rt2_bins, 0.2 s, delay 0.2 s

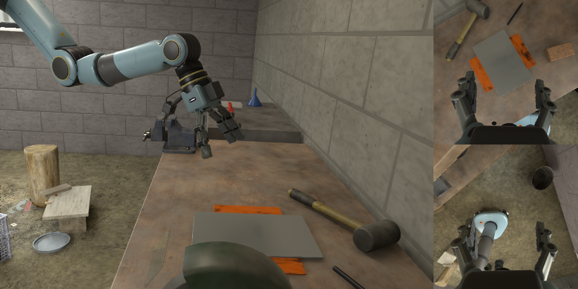R 516 -241 164, 0 0 -100, 0 -100 0, 104. L 693 295 201, 49 4 -87, -2 -100 -5, 104. Camera 1018 -345 433, -45 84 -30, 87 49 5

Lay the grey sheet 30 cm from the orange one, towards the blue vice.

0 128 128 114 128 128 128 0 128 128 114 128 128 128 0
